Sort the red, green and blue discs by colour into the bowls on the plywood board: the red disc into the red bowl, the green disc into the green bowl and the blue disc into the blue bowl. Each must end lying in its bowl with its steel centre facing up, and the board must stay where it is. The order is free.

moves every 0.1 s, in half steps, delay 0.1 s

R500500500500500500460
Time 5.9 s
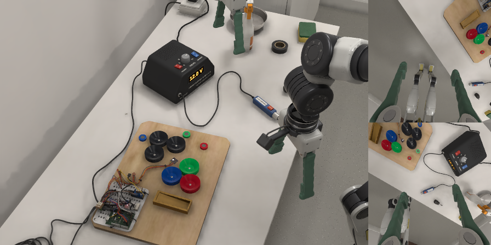C547 R524716533500600500463500593124e565608586 L551724416500600500463500593124e595611367

R488508495500500502460
R471518488498502506460
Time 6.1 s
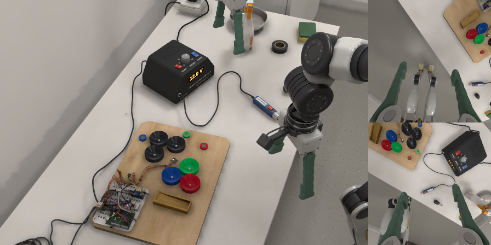C547 R523716533500600500463500593123e565608586 L551724416500600500463500593124e595611367

R452532478497502510460
R430544471495502514460
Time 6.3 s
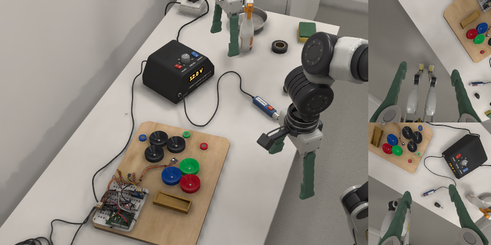C547 R519719531497600499464500593099e563608584 L551724416500600500463500593124e595611367

R418552466495502516460
R417554464495502516460
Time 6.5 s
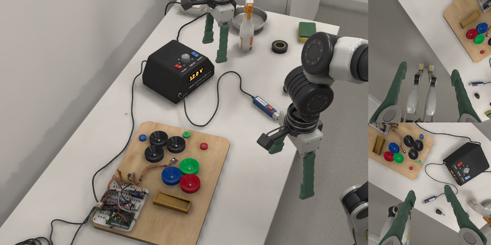C547 R511724527492600498465500594078e559610581 L551724416500600500463500593124e595611367

R415554463493502517468
R414554465493504517500
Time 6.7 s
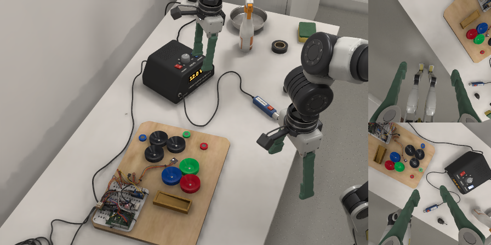C547 R502730523487599496466499594051e554613576 L551724416500600500464500593124e595611367

R415554463493504517500
R415554463492502519500
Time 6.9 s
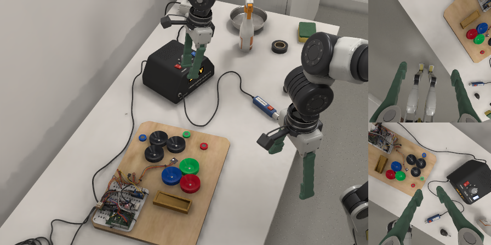C547 R492736519481598494467499595040e549617571 L551724416500600500463500593124e595611367

R415554463492502519500
R415554463492502519500
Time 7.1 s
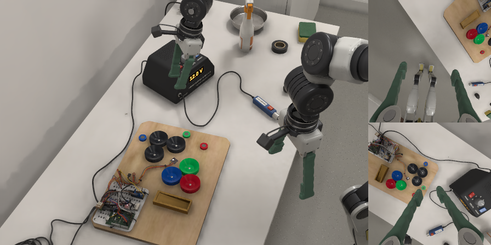C547 R483742515475596492468500595040e544621567 L551724416500600500463500593124e595611367

R417556463495502518500e466564467
R416556465495504518500e470572472
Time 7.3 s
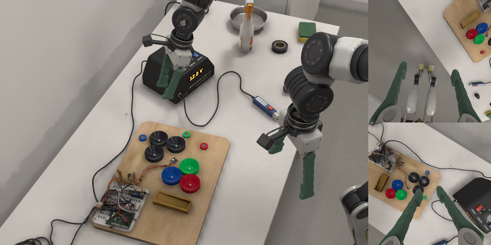C547 R473749511469594490469500595040e540626562 L551724416500600500463500593124e595611367

R420560468492504519500
R426566470492502519500
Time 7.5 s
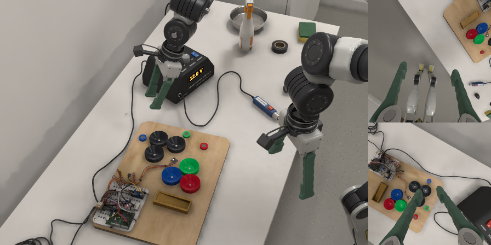C547 R464755508463592489470500596040e536634558 L551724416500600500464500593124e595611367

R444558476495502516500
R469550488497502512500
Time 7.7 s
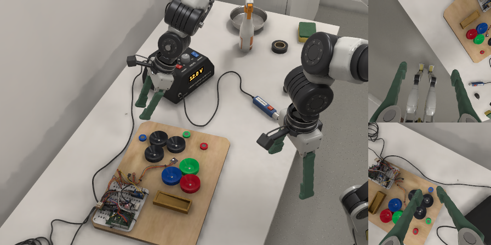C547 R457763504458590487471500596040e533642553 L551724416500600500463500593124e595612366

R486530495
R496512500498500504500
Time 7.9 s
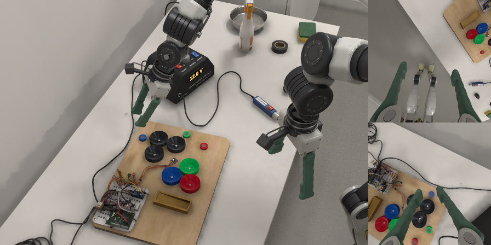C547 R454768503455588487472500596040e532647550 L551724416500600500463500593124e595612367

hold
hold
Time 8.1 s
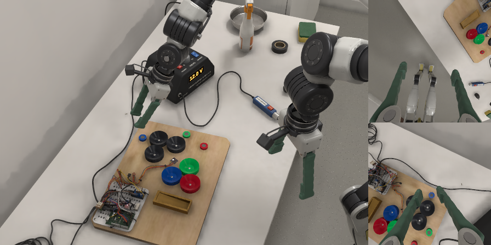C547 R454768503454588486472500596040e532648550 L551724416500600500463500593124e595612367

hold
R502510500 L500508500
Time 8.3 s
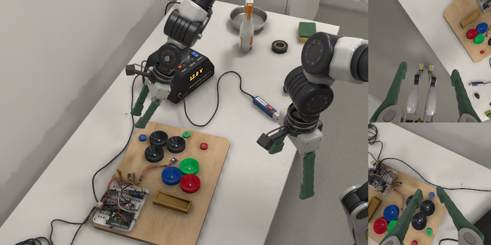C547 R454768503454588486472500596040e532648551 L551724416500600500463500593124e595612366

R504526502e499530510 L502524500e494526496
R502542502e497552516 L502540502500500498500e491546491
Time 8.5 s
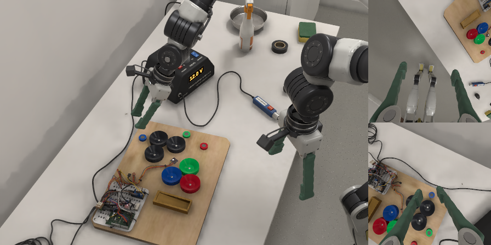C547 R454769503454588486472500596040e532649551 L551725416500600500463500593124e595612366

R502550504e497556514 L500546500e489556489
R496540498e497546510 L496540500e491550489
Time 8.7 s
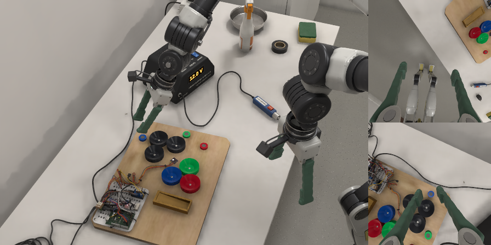C547 R455775504454588486472500596040e532655552 L552731417501600500463500593124e594617366

R498532498e497540508 L498534500e493544491
R498514498e499526508 L500520498500500502500e498528494
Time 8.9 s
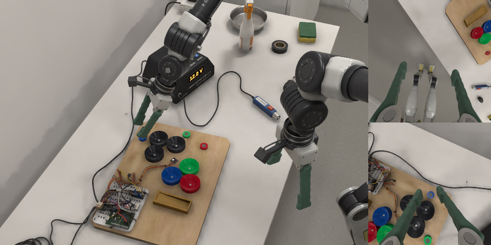C547 R454780503454588486472500596040e531660553 L551735417501600500464500593124e593623364

R496498500 L500504500e500510498
hold
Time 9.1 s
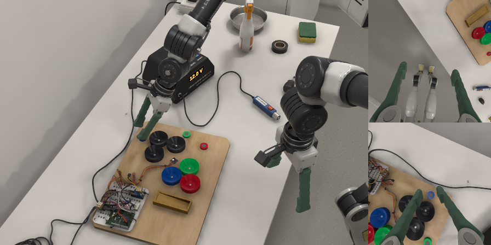C547 R454781503454588486472500596040e531663554 L551737416500600500463500593124e592627363

hold
hold
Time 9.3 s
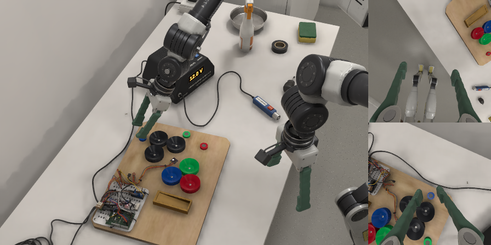C547 R454780503454588486472500596040e531663555 L551736416500600500463500593124e592627363

hold
R502520500 L500500500
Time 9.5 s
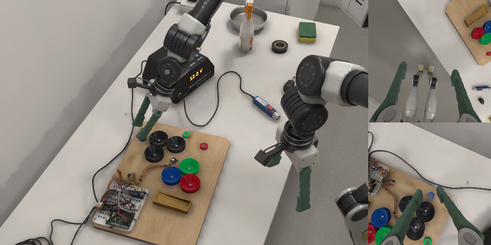C547 R454780503454588486472500596040e531663554 L551736416500600500463500593124e592627363

R504536500500500502500
R502536500
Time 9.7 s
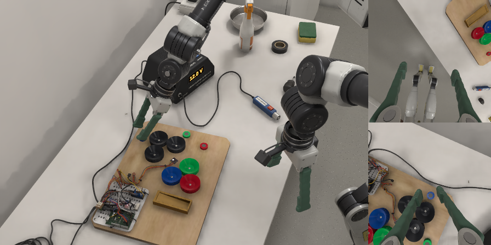C547 R454783503454588486472500596040e531664554 L551736416500600500463500593124e592627363

R500528500
R500516500
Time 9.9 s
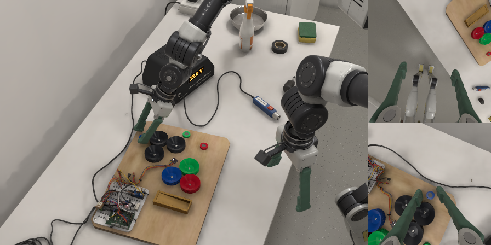C547 R454787503453587486472500596040e531667553 L551736416500600500463500593124e592627363

R502508500
hold
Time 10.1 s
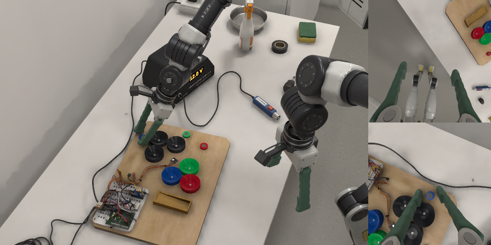C547 R454788503453587486472500596040e530668553 L551736416500600500463500593124e592627363

R500504500
R500504502500500498481
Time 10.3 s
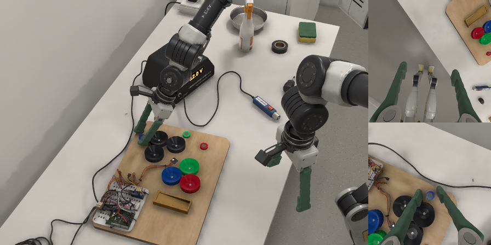C547 R454788503453587486472500596040e530668553 L551736416500600500463500593124e592627363

hold
hold
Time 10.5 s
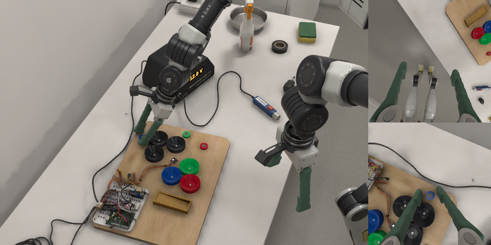C547 R454788504453587486472500596037e530668552 L551736416500600500463500593124e592627363

R500504498500500500500
R500502498
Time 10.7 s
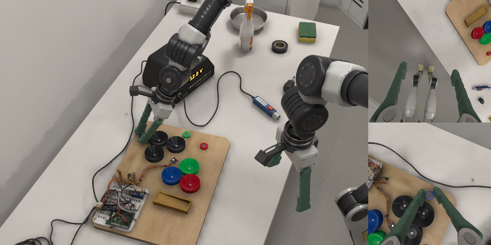C547 R454788504453587486472500596024e530668552 L551736416500600500463500593124e592627363

hold
R500502498500500500496
hold
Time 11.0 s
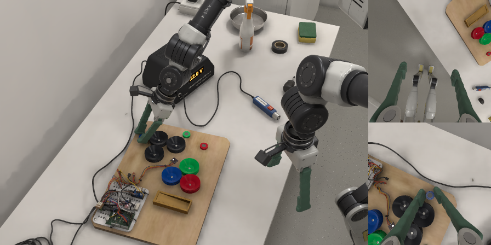C547 R454788504453587486472500596024e530668552 L551736416500600500463500593124e592627363

hold
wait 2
R500482500
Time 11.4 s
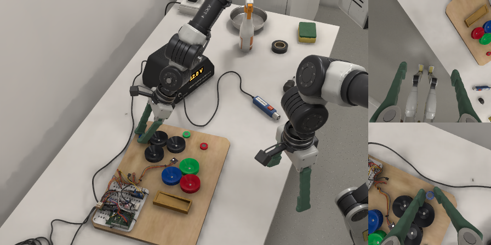C547 R454788503453587486472500596024e530668552 L551736416500600500463500593124e592627363

R502460494500496500500
R518450469500488500500
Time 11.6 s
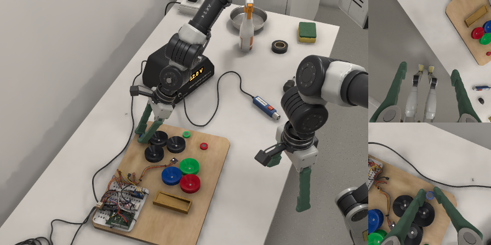C547 R454787503453587486472500596024e531667553 L551736416500600500463500593124e592627363

R537454443500480500500
R546470423500476500500
